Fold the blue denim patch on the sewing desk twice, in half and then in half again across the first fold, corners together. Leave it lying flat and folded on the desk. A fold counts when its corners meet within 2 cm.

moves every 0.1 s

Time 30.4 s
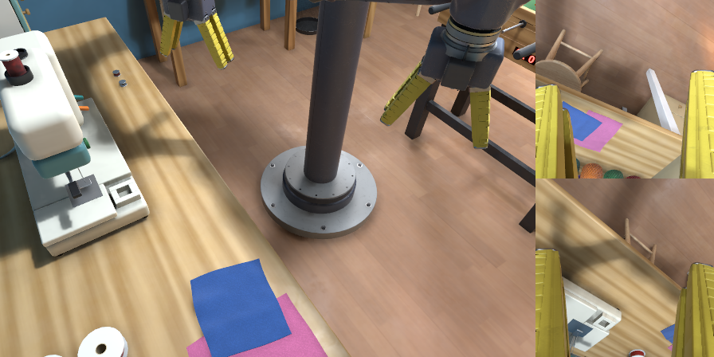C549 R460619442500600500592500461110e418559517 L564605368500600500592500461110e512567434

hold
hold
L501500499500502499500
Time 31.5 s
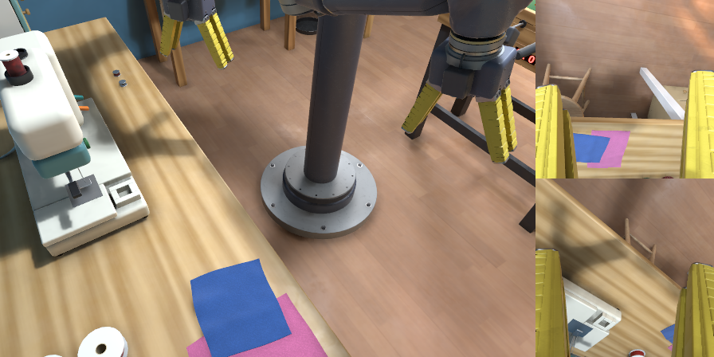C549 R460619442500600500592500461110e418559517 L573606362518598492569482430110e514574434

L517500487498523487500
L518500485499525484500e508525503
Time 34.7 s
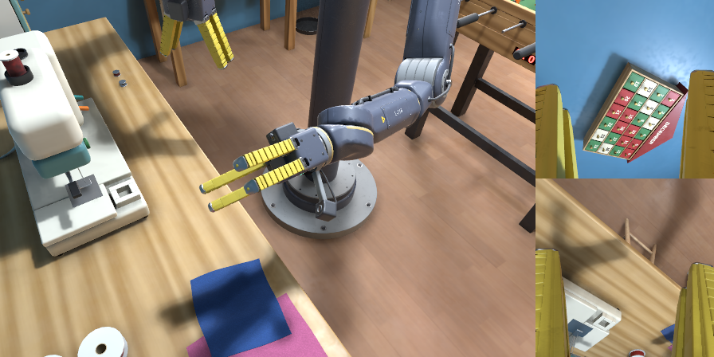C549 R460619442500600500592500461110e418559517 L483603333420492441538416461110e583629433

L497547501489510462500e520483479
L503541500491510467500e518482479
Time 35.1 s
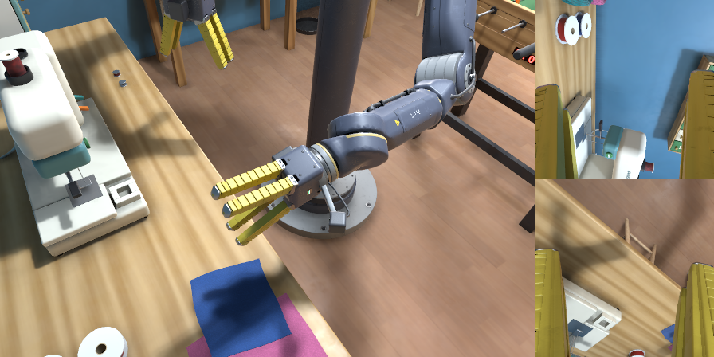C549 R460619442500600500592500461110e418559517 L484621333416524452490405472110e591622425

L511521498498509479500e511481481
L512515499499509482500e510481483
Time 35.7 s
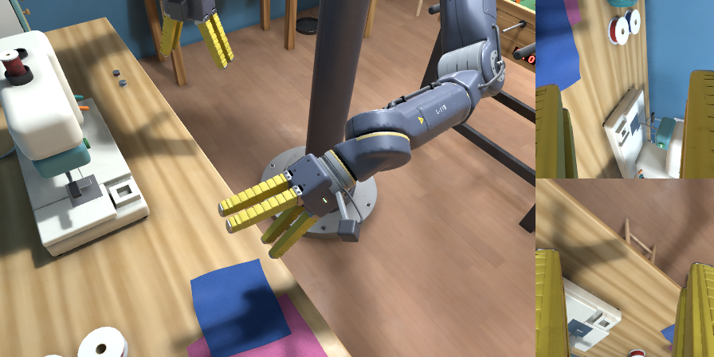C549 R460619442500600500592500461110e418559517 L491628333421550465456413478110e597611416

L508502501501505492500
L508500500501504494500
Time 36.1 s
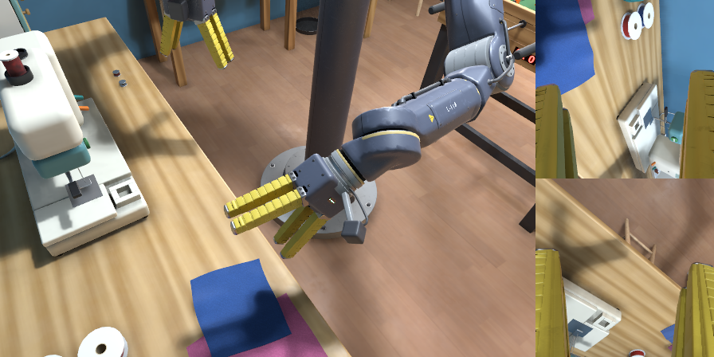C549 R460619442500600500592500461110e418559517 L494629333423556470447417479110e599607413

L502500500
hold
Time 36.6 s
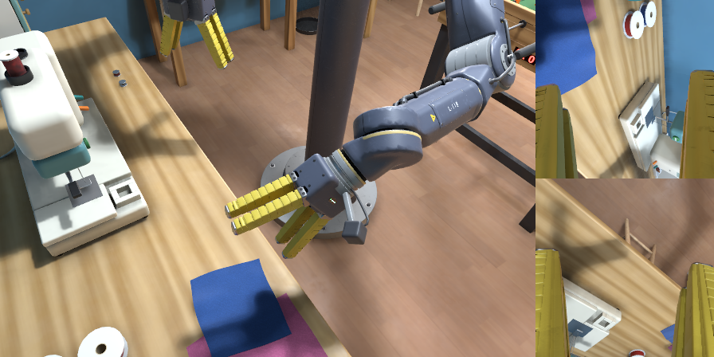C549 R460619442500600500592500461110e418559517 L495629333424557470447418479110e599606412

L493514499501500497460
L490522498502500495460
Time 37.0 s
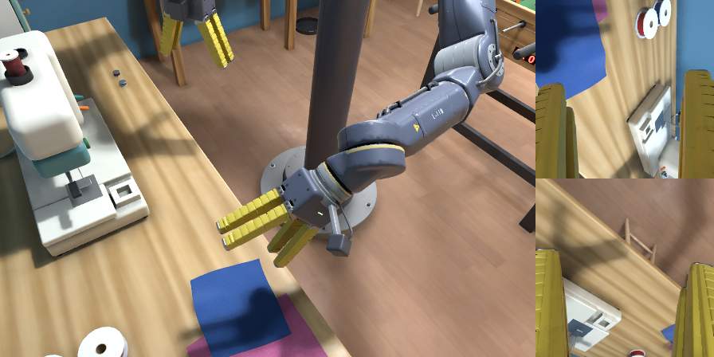C549 R460619442500600500592500461110e418559517 L492636332427562472442422478104e592606412

L489530498502500493460
L490530498502499493460
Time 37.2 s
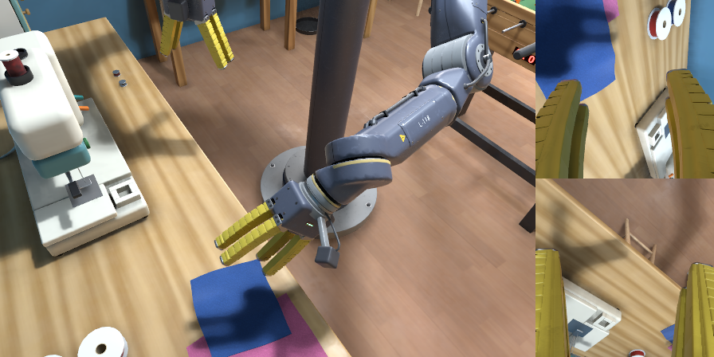C549 R460619442500600500592500461110e418559517 L489644331430567474438426476073e587606412

L492531498502499493461
L494531498503500493500
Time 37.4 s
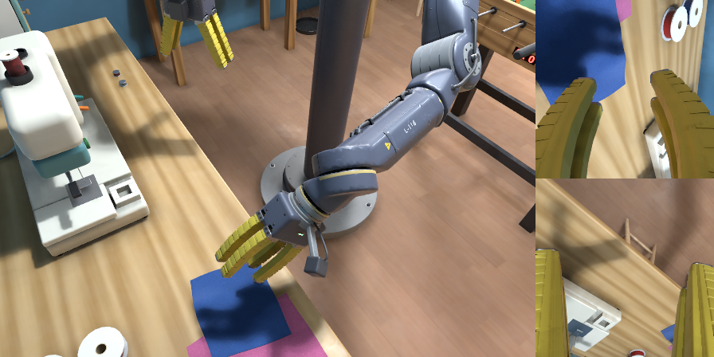C549 R460619442500600500592500461110e418559517 L487651331434571475434429475046e581605412

L496529498503500494500
L497524500502500495500
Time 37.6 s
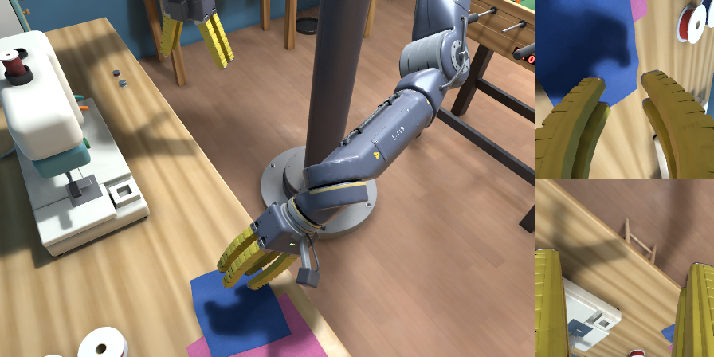C549 R460619442500600500592500461110e418559517 L486657330437574477431433473035e575603412

L499519500501499496500
L500514499
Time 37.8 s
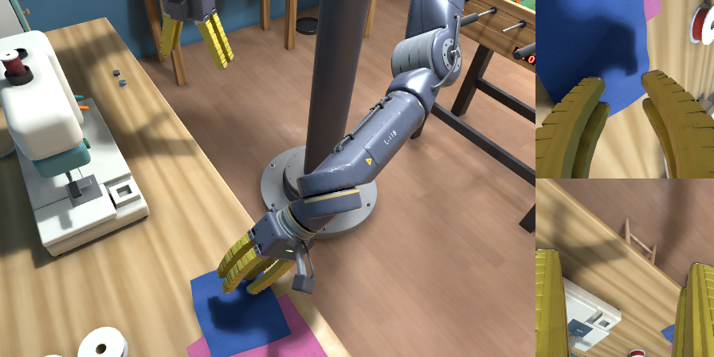C549 R460619442500600500592500461110e418559517 L485661330439576477429435472035e572603413

L500512500500500499500
L500509500
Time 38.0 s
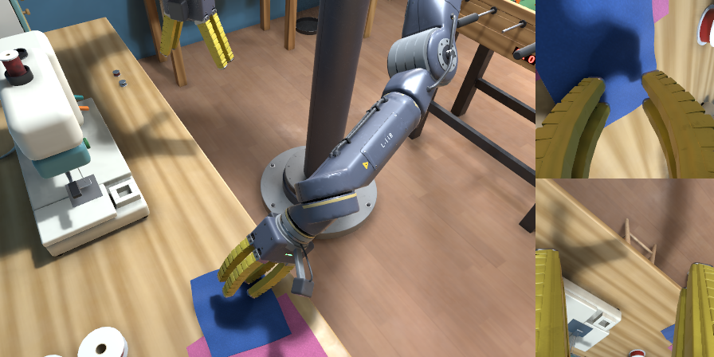C549 R460619442500600500592500461110e418559517 L485663330440576477429436472035e570603413

L500507500
hold
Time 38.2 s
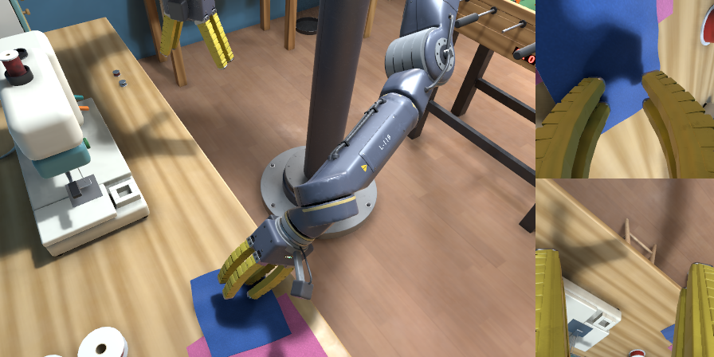C549 R460619442500600500592500461110e418559517 L485665330440576477429436472035e569603413

hold
hold
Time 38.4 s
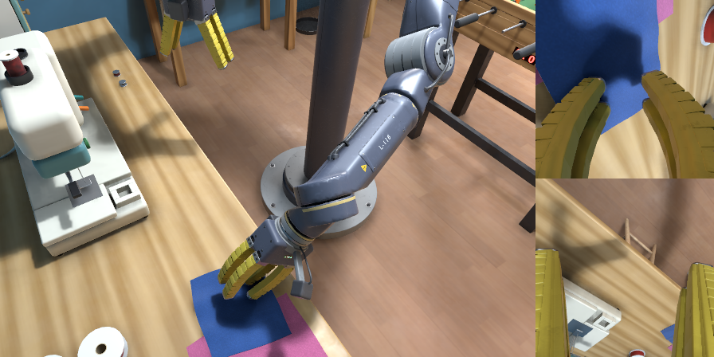C549 R460619442500600500592500461110e418559517 L485665330440577477429436472035e569603413

L498502506500499500500
L496502512
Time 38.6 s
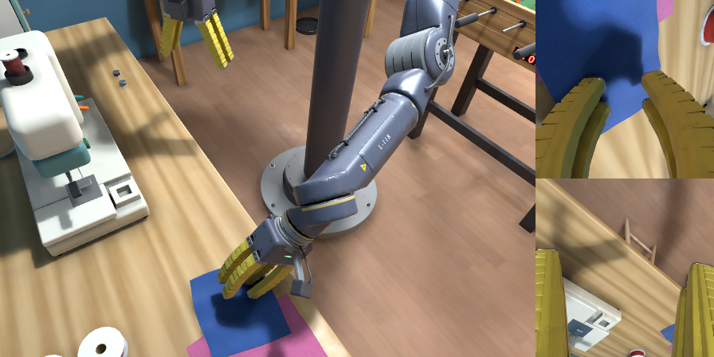C549 R460619442500600500592500461110e418559518 L485665331440577477429436472035e570604414

L494501520500498500500
L493501523500498500500
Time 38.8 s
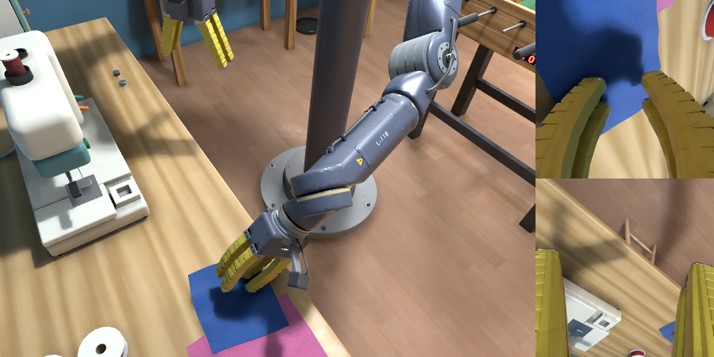C549 R460619442500600500592500461110e418559518 L484665335441577476429436471035e573607415

L495501517
hold
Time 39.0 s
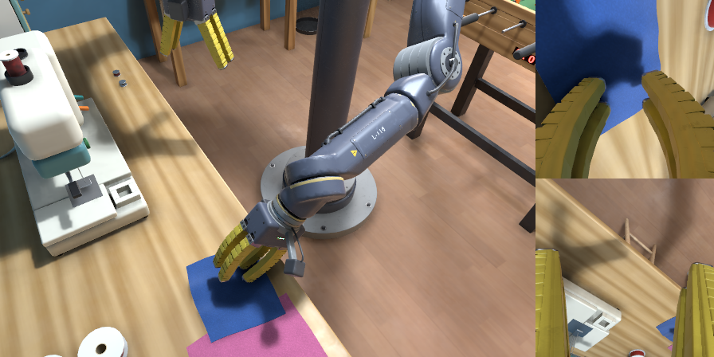C549 R460619442500600500592500461110e418559517 L483665339441577475429436471035e576609416

hold
hold
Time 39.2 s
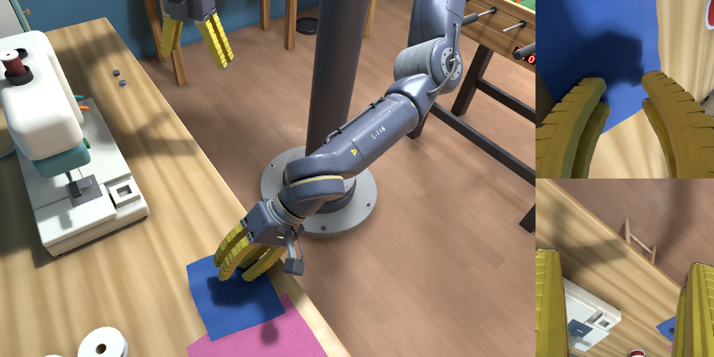C549 R460619442500600500592500461110e418559518 L483665339441577475429436471035e576609416

R499503497499501499493 L498501508500499500500
R497505493497503498486 L495501517500498500500
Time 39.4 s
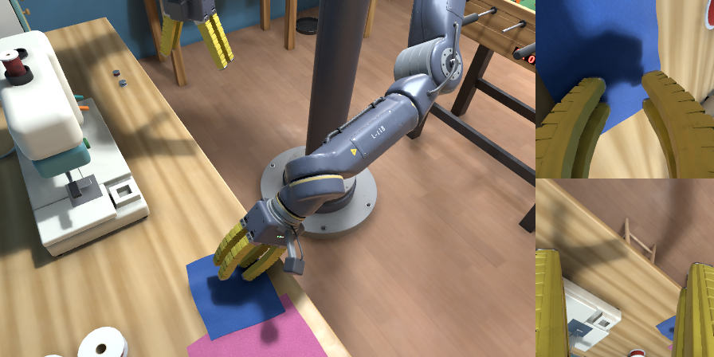C549 R460620442501600499592499460110e418560518 L482665340441577475429436470035e577610417

R495508490496505496500 L492501525500498500500
R494510487495506496483 L490501530500497501500
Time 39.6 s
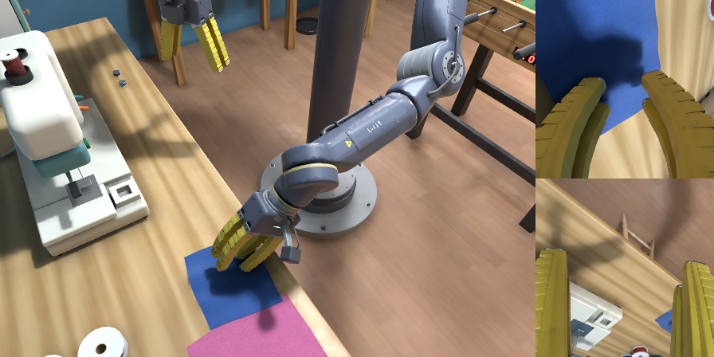C549 R459621440502600497591497458102e418562518 L481665344442577474430436469035e579613418

R494512486495507496500 L490502533500497501500
R494512486494507495492 L490502534500498500500
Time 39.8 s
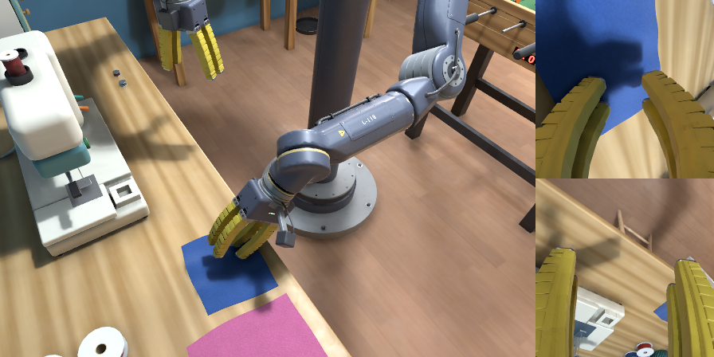C549 R458623437505600494588492454090e418566519 L479665350442576472431435468035e582616421

R493512487494507495500 L489502534501498500500
R493512488494506496491 L489501534501497500500
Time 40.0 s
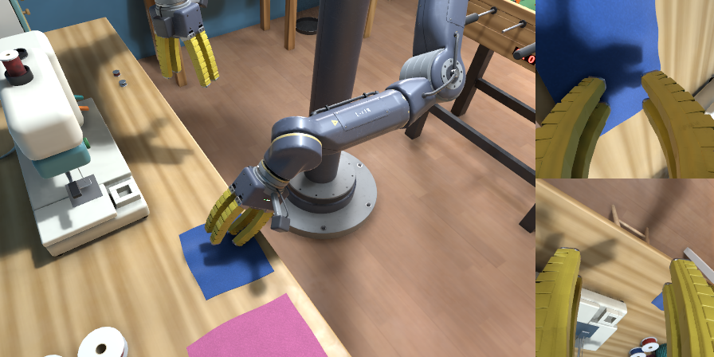C549 R456626434510599488585486449083e418570521 L476665360442577471431436466035e583619423

R493512487494506496500 L490501533500497500500
R493513487494507495492 L489501534500498500500
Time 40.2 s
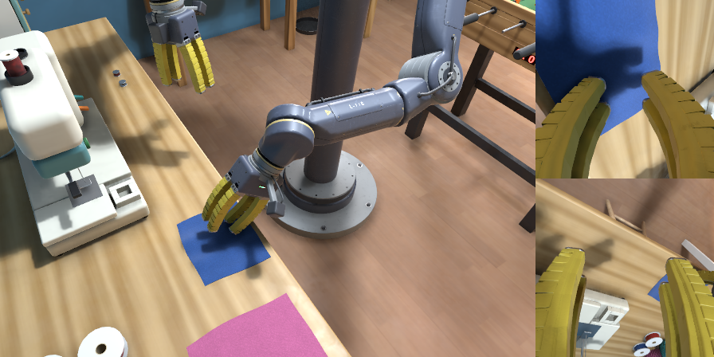C549 R455629431512598484582481446076e418573522 L474665366443577470432436465035e583622426

R493513488494507495500 L489502534500498500500
R493513488494506496491 L489501534500497500500
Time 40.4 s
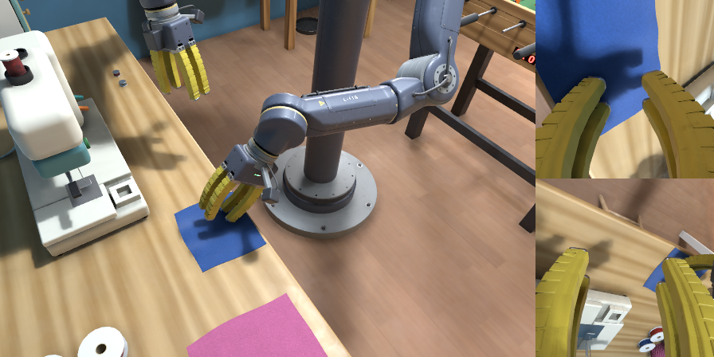C549 R454631429514597480579477443070e419577523 L472665372444577469432436464035e583625429

R493513488494506496500 L490501534500497500500
R494513488494507496491 L489502533501497500500
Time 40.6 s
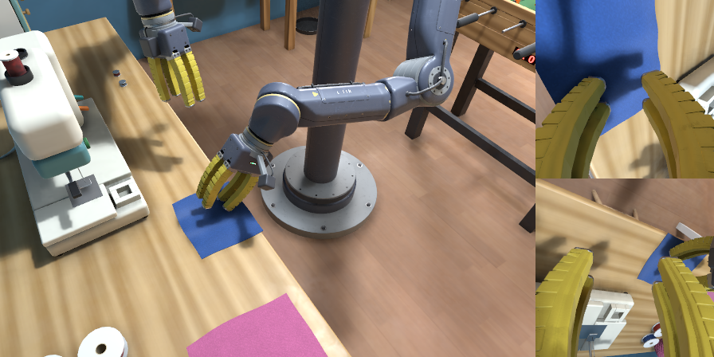C549 R452635425517595474574471440062e419580524 L470665381444577468433436462035e582628432

R493512489494507496500 L490502530
R493513489494507495491 L492501526500498500500
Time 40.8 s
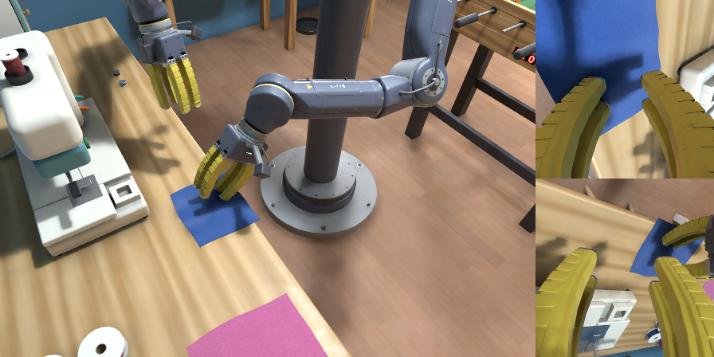C549 R450637423519593470570466438056e420584525 L468665387445577467434436461035e581630435

R493513488494507495500 L498501518
R494513488494506496491 L502501512
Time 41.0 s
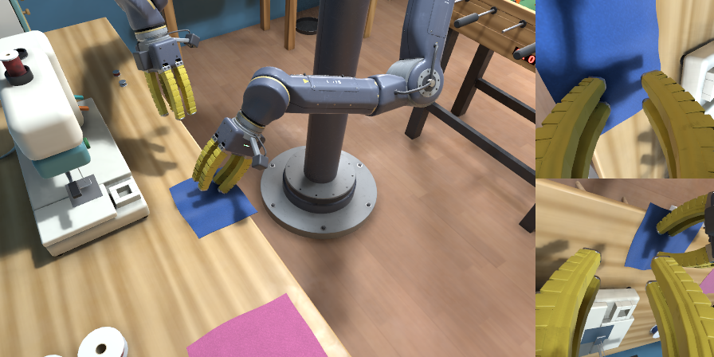C549 R449640420521591465565460435049e421587526 L467665392446577466435436460035e581632438

R495513488494506496500 L504497507500498500500
R495513488494507495491 L507493504500496500500
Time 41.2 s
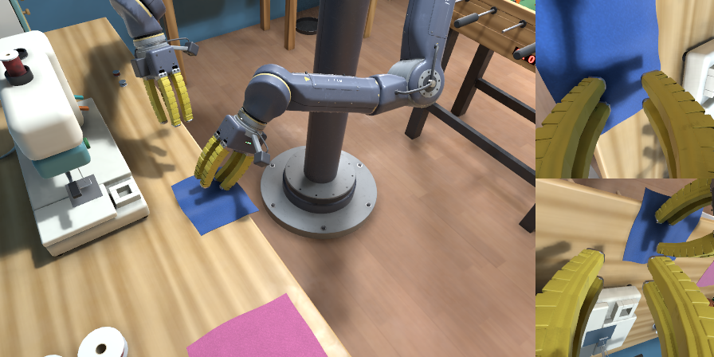C549 R448643418522589460561456435042e422590527 L468665393446577465435436459035e581633439

R495514488495507495500 L518493505500498501500
R495513488494507496491 L530498507500502500500
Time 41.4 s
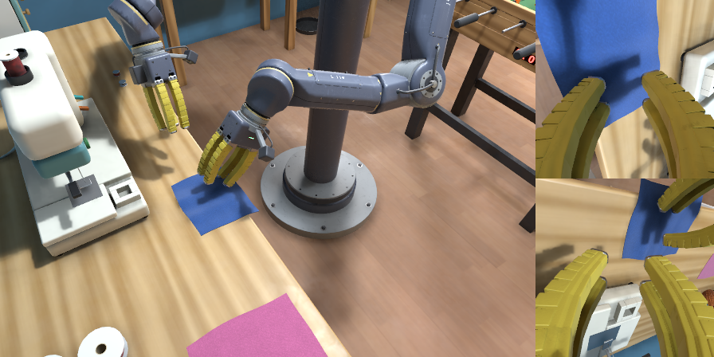C549 R447645416523587457557452433035e424593527 L469663394447577464436436458035e584633439

R496513488494507496500 L534505508500504500500
R496513487494506496491 L530511507500503500500
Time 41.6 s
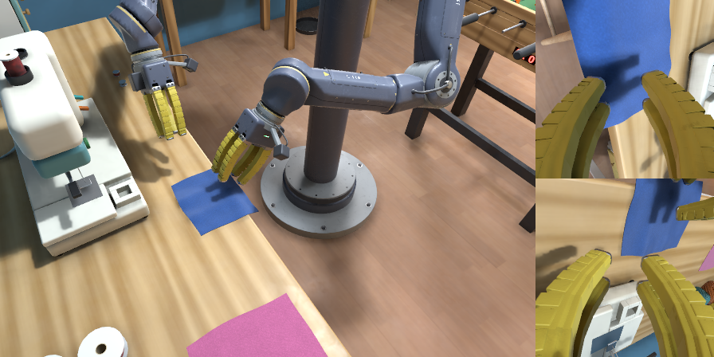C549 R446648413523584452552447433029e425596528 L477663396446577465435436459035e593634439

R497513486494506496500 L517519501501502500500e519504505
R497512486494507496491 L503524496
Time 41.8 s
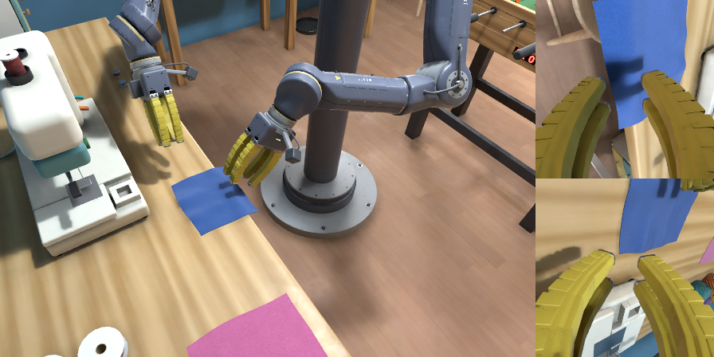C549 R445651410524582447547443433022e428599527 L483666397445577466434436461035e598635440

R496512487495507495500 L496521495
R498512486494507495492 L496514497500500500488
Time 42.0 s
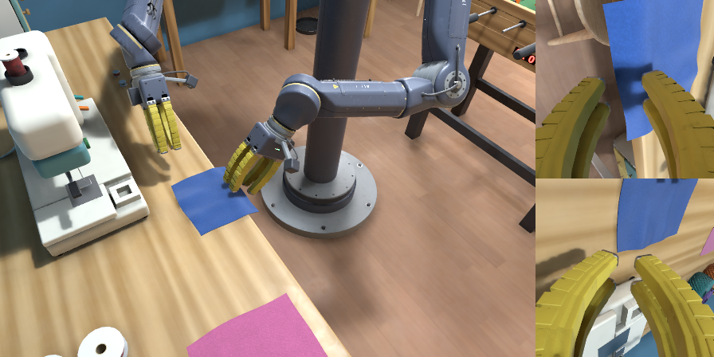C549 R444654406524578442540438433016e430602527 L482673396445577467434436460035e597635441

R499512485494507496500 L498506499
R499512485494507496490 L499502500500500500477
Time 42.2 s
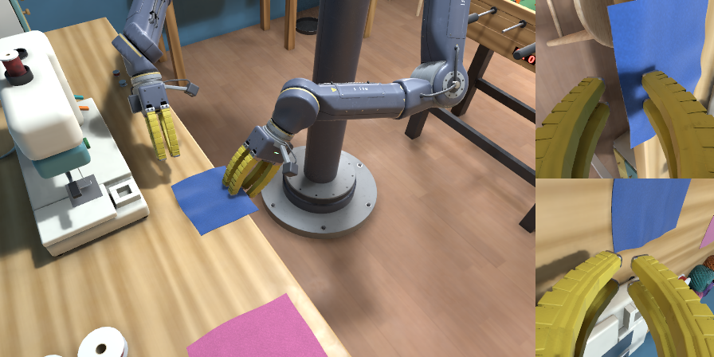C549 R444657404524575439535434433009e433604526 L482674395445577467434436461035e596635441

R501510485494507496500 L498501499
R501510485495507496500 L497502499500500499476
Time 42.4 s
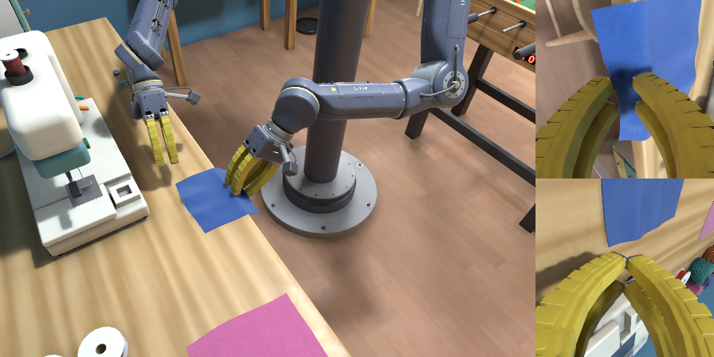C549 R444659400523571433529430435000e436607525 L482674395445576467434435461014e596635441

R502509483495506496500 L495499497
R503509484494506495500 L494499497
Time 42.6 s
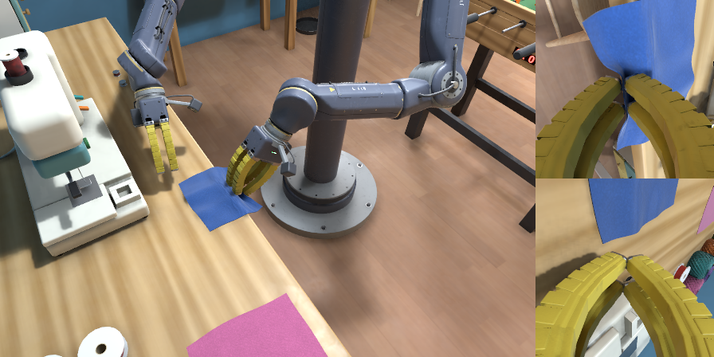C549 R444661397522569431525427436000e439608523 L481674395445576467434436461002e595635441

R503507488495506496500 L494497497
R501505491497504498500 L493496496
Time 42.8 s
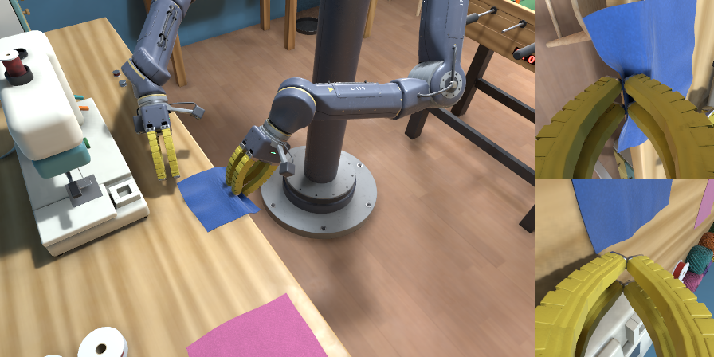C549 R445663394521565427519424438000e442610521 L480673394445577467434436461001e594635440

R501502495498502499500 L494497496
hold
